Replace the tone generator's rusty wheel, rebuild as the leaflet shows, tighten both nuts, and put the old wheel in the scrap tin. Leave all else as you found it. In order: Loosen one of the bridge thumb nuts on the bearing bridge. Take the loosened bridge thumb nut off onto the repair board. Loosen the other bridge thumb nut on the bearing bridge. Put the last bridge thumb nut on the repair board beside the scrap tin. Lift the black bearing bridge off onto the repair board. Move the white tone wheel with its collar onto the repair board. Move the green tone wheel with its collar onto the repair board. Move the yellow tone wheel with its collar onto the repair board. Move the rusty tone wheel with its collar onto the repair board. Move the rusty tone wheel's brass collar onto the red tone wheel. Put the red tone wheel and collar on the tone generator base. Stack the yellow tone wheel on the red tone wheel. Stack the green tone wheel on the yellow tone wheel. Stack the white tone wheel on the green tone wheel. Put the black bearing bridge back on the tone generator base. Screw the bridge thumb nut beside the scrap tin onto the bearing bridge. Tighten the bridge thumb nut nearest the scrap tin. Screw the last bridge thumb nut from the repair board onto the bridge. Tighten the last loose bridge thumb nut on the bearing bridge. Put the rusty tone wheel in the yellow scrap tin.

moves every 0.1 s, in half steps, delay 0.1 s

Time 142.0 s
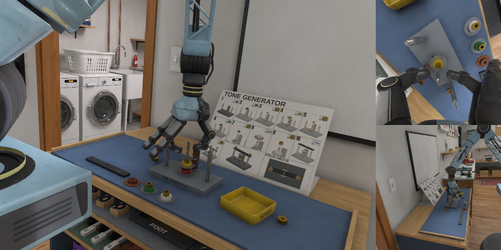C515 R506571456501600500407501463034t500470658i530619662m500528661r470625657e495421374

R477430478i500503497
R462446464i500505496
R450476453i500503497
R443504447i500503497
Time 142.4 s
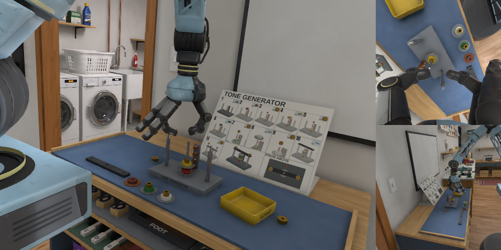C515 R498560449501600500407501463034t500470658i530620661m500528660r470625657e483412365

R440528444i500505496
R440542444500498502500
R445560449
R455572458
